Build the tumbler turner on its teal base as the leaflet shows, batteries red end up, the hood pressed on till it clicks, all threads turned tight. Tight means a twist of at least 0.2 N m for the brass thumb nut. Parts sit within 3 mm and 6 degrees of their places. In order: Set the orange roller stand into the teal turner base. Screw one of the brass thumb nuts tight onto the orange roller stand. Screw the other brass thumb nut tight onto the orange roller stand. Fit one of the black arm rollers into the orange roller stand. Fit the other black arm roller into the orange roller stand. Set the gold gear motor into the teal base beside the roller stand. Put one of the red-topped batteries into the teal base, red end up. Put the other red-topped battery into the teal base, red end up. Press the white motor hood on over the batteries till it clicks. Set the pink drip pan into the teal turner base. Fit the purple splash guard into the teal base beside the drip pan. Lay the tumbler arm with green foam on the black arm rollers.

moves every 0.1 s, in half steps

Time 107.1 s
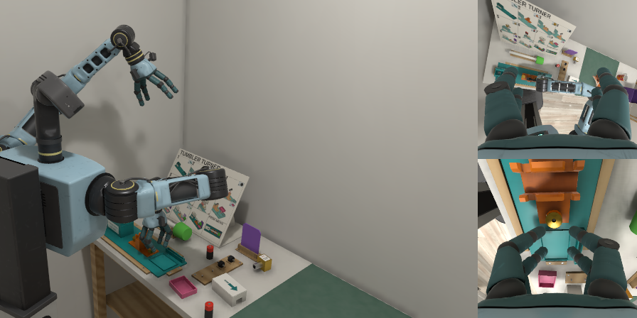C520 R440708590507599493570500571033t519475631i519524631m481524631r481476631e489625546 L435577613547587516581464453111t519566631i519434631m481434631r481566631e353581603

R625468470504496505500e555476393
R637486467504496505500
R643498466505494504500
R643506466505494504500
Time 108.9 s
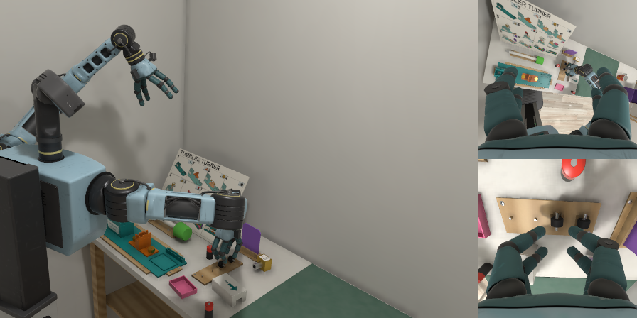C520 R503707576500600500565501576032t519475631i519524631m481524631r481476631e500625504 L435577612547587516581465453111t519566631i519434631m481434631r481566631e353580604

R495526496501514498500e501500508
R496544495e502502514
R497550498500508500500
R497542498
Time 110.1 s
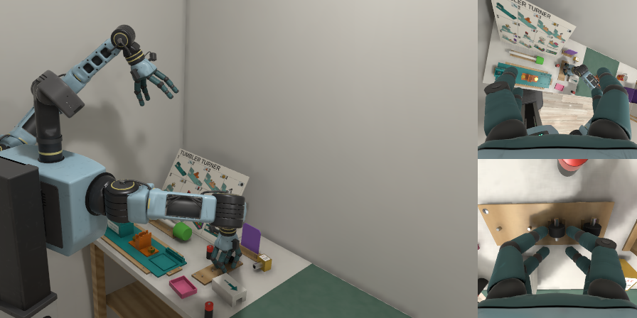C520 R502717576500600500570500572023t519480630i519519630m481520630r481480630e500627508 L435577612547587516581464453111t519566631i519434631m481434631r481566631e353581604

Rm500496500
Rt500498501i500502501m500497501r500502501
Rm500497501r500503501
Rt500503499i500497499m500499500r500501500
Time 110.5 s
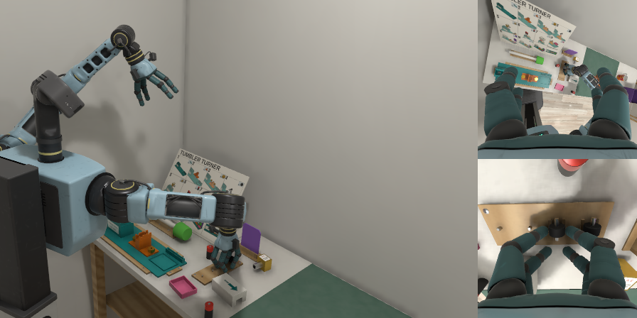C520 R502717576500600500570500572024t519479631i519520631m481516631r481483631e500627507 L435577612547587516581464453111t519566631i519434631m481434631r481566631e353581604

Rt500509498i500490497m500494498r500507498
Rt500512497i500484495m500488495r500512495
Rt500512496i500483494m500487494r500514494
Rt500512496i500482493m500489495
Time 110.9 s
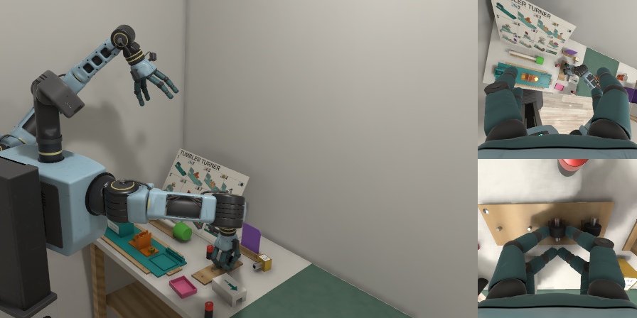C520 R502717576500600500570500572018t519483631i519518631m481507627r481493627e500627508 L435577612547587516581464453111t519566631i519434631m481434631r481566631e353581604

hold
Rm500495498
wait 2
R494478501
R486456502
R457444510
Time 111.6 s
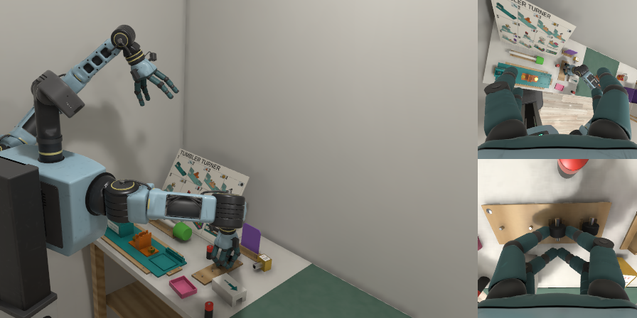C520 R502715576500600500570500572018t519483631i519518631m481506627r481494627e500626507 L436577612547587516581464453111t519566631i519434631m481434631r481566631e353581604

R424446517
R394454526
R378464530
R371470532e496486558
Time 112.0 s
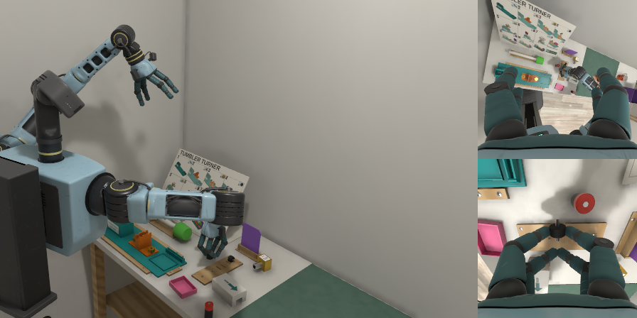C520 R488706580500600500570500572018t519483631i519518631m481506627r481494627e500625509 L435577612547587516581465453111t519566631i519434631m481434631r481566631e353581604

R370474531e495488565
R370474531e491484574
R368474529502498501500e485486582
R368476529
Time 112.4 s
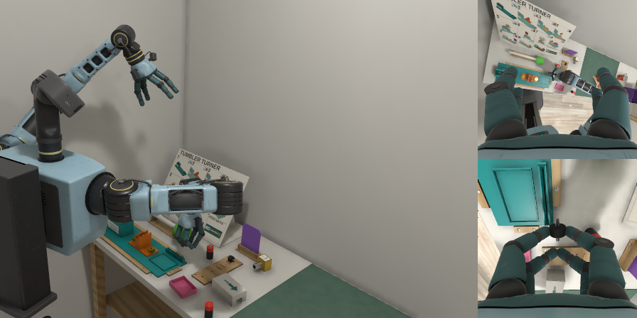C520 R467702585501600500570500572018t519483631i519518631m481506627r481494627e499622521 L435577612547587516581465453111t519566631i519434631m481434631r481566631e353580604

R369476532
R369474532
R370476531
R371478529e448490599
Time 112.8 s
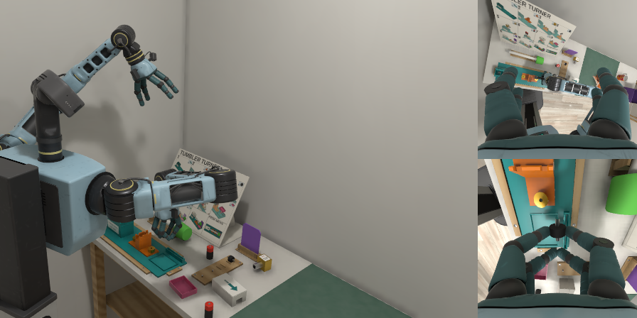C520 R448699590501600500569499572018t519483631i519518631m481506627r481494627e494621536 L435577612547587516581465453111t519566631i519434631m481434631r481566631e353581604

R377484528
R395496525
R417510519
R449516511
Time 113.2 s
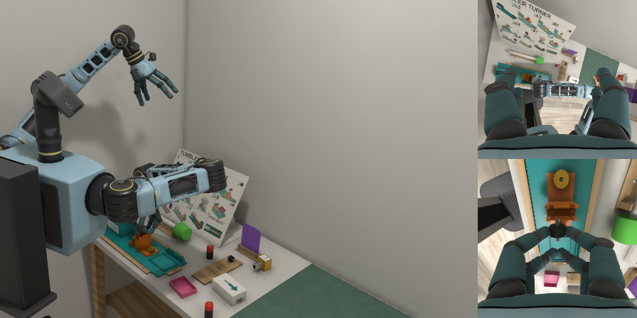C520 R428697595501600500569500572018t519483631i519518631m481506627r481494627e485620550 L435577613547587516581464454111t519566631i519434631m481434631r481566631e353581604

R474514505
R492508501
hold
hold
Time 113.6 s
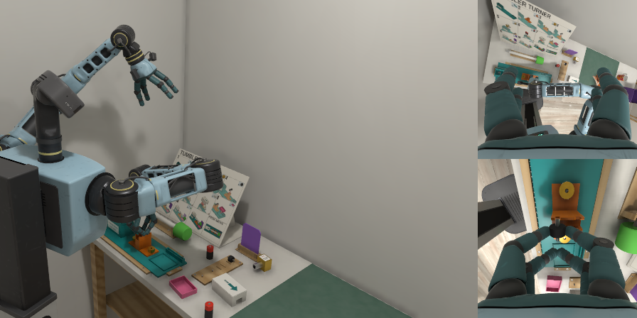C520 R424699596500600500569500572018t519483631i519518631m481506627r481494627e483622553 L435577612547587516581464453111t519566631i519434631m481434631r481566631e353581604

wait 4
R498500499
R500504497500498500500
R500508497
R500510497
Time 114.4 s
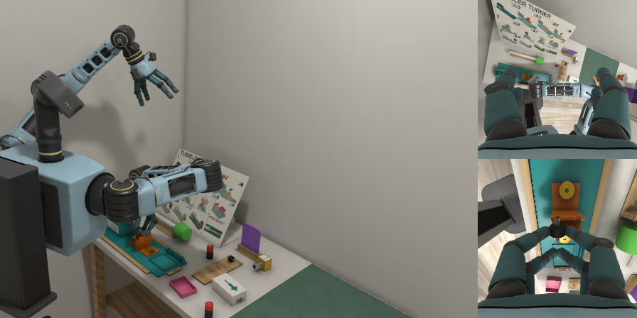C520 R425700596500600500569500573018t519483631i519518631m481506627r481494627e483622552 L435577612547587516581464453111t519566631i519434631m481434631r481566631e353581604

R498512499
R498514499
R498514499
R498514499
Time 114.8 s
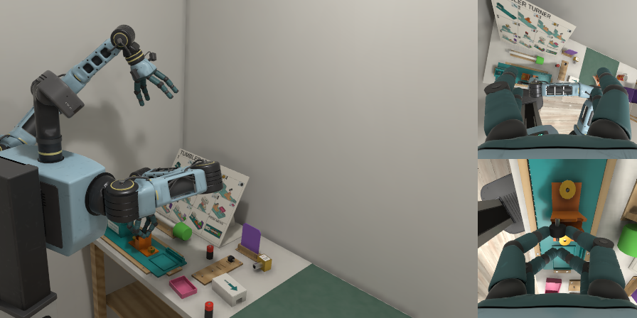C520 R425702596500600500569500573018t519483631i519518631m481506627r481494627e483623553 L435577612547587516581464453111t519566631i519434631m481434631r481566631e353581604

R498514499
R498514499
R498512499
R498508499
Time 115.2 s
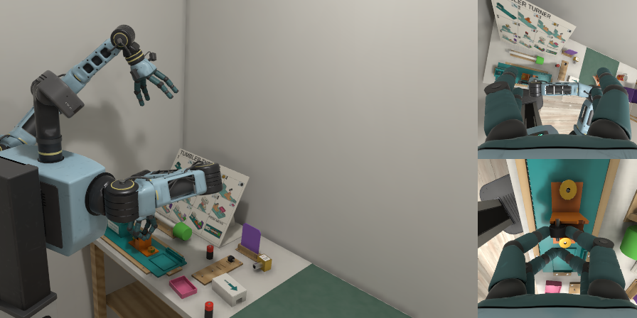C520 R425704596500600500569500573018t519483631i519518631m481506627r481494627e483624553 L435577612547587516581464453111t519566631i519434631m481434631r481566631e353581604

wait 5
R500500497
hold
hold
R500500497t500505498i500491497m500498499r500502499
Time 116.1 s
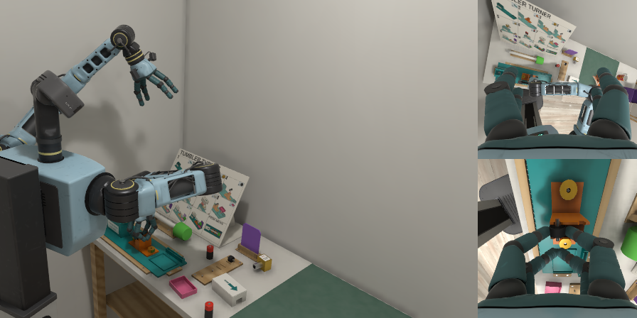C520 R425705596500600500568500573018t519483631i519518631m481506627r481494627e483625553 L435577612547587516581464453111t519566631i519434631m481434631r481566631e353581604

Rt500499500i500499500m500501500r500501500
Rt500498500i500502500m500502500r500498500
Rt500496500i500504500m500504500r500496500
Rt500496500i500505500m500504500r500495500
hold
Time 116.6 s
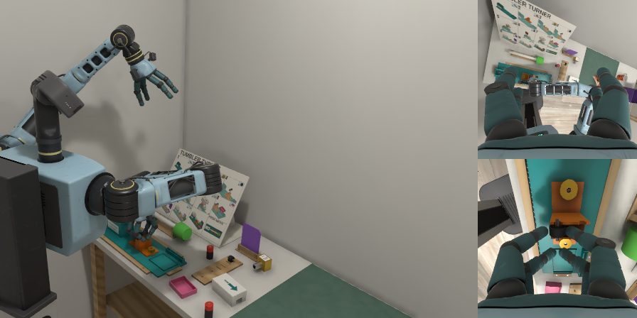C520 R425705596500600500568500573025t519478631i519520631m481510627r481490627e483625553 L435577612547587516581464454111t519566631i519434631m481434631r481566631e353581604

Rt500499500i500505500
R501500498i500505500
Ri500505501
Ri500506501
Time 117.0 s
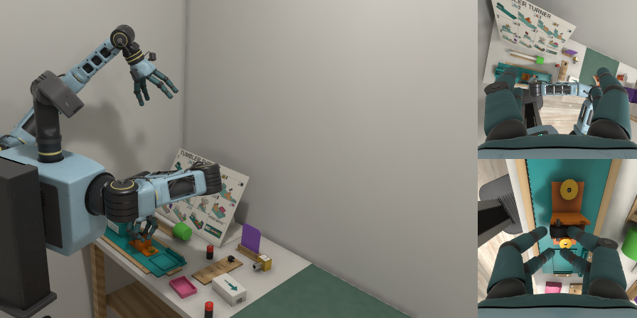C520 R425705596500600500568500573028t519478631i519522630m481512627r481488627e483625553 L435577612547587516581464454111t519566631i519434631m481434631r481566631e353581604

hold
hold
hold
hold
hold
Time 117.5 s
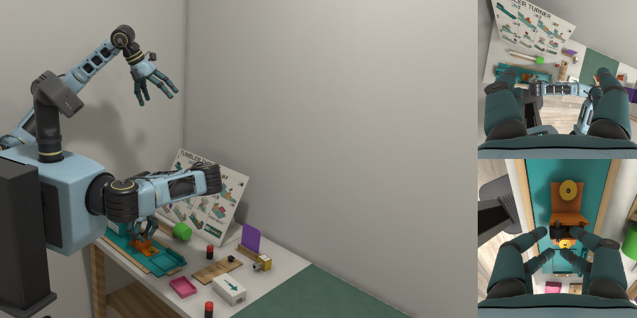C520 R425705596500600500568500573031t519478631i519526631m481512627r481488627e483625553 L435577612547587516581464453111t519566631i519434631m481434631r481566631e353581604

hold
R498476499i500501500
R502452497i500500501
R526430495i500499500e521462473
R555426492t500498500i500498500m500507502r500493502e535460451
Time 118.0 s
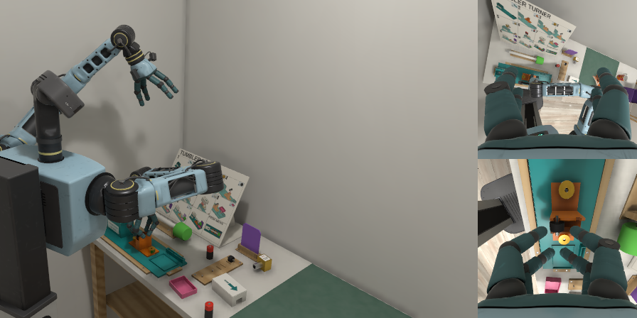C520 R426699596500600501569500573032t519478631i519526631m481512627r481488627e484622551 L435577612547587516581464453111t519566631i519434631m481434631r481566631e353581604

R588442487m500510503r500491503e546468432
R613464484m500510503r500490503
R628484483m500507502r500493502
R633496482498500499500m500505501r500495501
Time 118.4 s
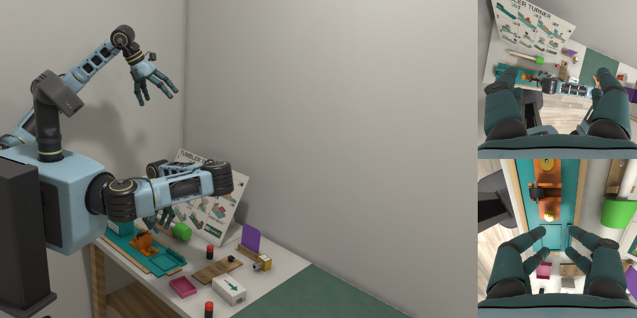C520 R443692594499600501568500573032t519476631i519525631m481521630r481479630e493618538 L435577612547587516581464453111t519566631i519434631m481434631r481566631e353581604

R634502480
R633506482
R633506482e520504429
R633508482
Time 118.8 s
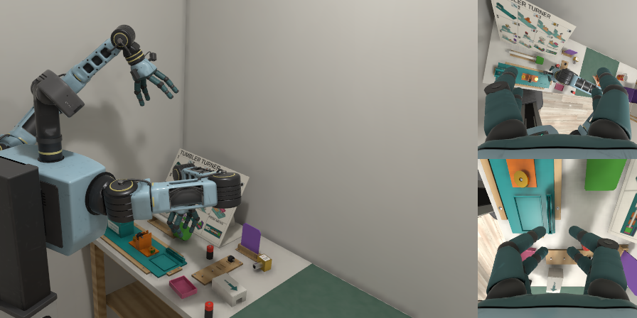C520 R465693591499600500568500573032t519476631i519525631m481524631r481477631e498620524 L435577612547587516581464453111t519566631i519434631m481434631r481566631e353581604

R633506482
R633508482500498497500
R633512482
R633518482
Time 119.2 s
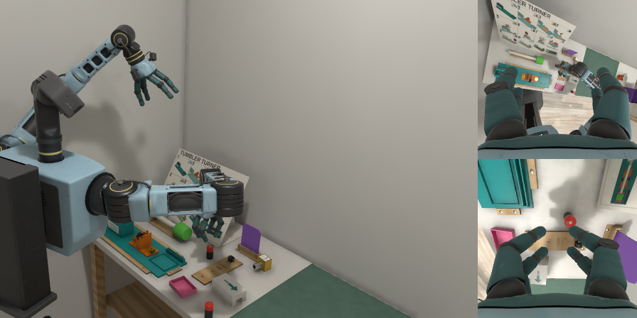C520 R487694588499600500568500573032t519476631i519525631m481524631r481476631e500621514 L435577612547587516581464453111t519566631i519434631m481434631r481566631e353581604

R628528483
R616540484e500510497
R590550489
R560554491
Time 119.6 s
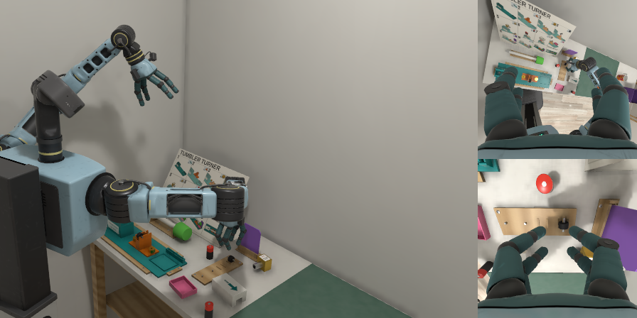C520 R507700585499600500568501573032t519476631i519525631m481524631r481476631e500623512 L436577612547587516581464453111t519566631i519434631m481434631r481566631e353581604

R531544496
R511528499
R501514498
hold
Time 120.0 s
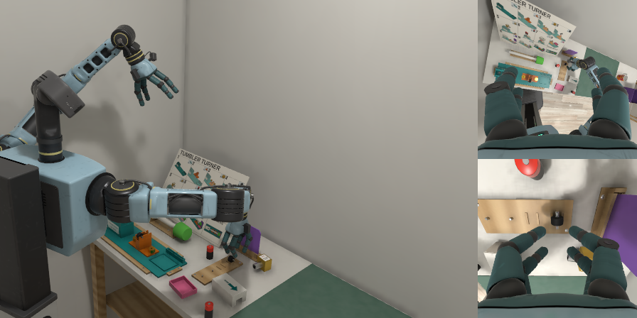C520 R511706585500600500568500573032t519476631i519525631m481524631r481476631e500625513 L435577612547587516581464453111t519566631i519434631m481434631r481566631e353581604

hold
hold
R497498500
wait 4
R496496499
hold
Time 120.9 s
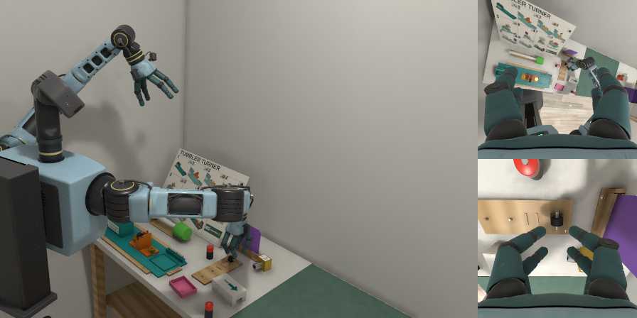C520 R511706585500600500568500574032t519476631i519525631m481524631r481476631e500625514 L435577612547587516581464453111t519566631i519434631m481434631r481566631e353581604

hold
hold
R496516499500502500500
R496534499
R496548499
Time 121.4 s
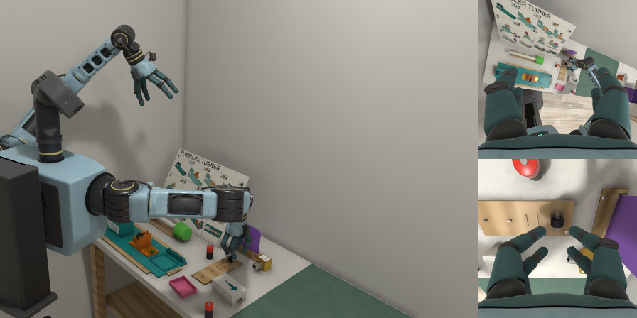C520 R511708585500600500568500573032t519476631i519525631m481524631r481476631e500626514 L435577612547587516581464453111t519566631i519434631m481434631r481566631e353581604

R497550498500502500500
R497538498
R497524500
hold
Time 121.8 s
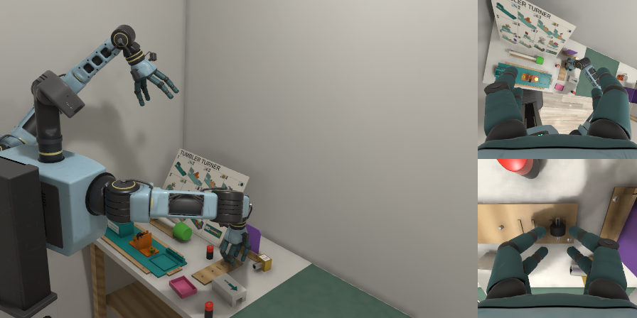C520 R511716585500600499569500573032t519476631i519525631m481524631r481476631e499628516 L436577612547587516581465453111t519566631i519434631m481434631r481566631e353581604

R498502499
hold
Rt500506500i500494500m500495500r500505500
Rt500502500i500497499m500498500r500502500
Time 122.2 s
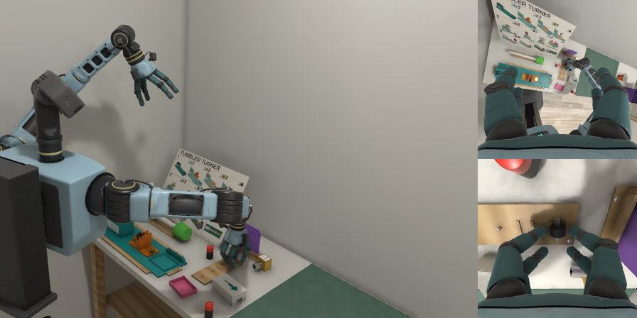C520 R511716585500600500569500573028t519478631i519522631m481522631r481478631e499628516 L435577612547587516581464453111t519566631i519434631m481434631r481566631e353581604

Rt500505499i500491498m500492499r500507499
Rt500505500i500495500m500496500r500504500
hold
Rt500499501i500502501m500497501r500503501
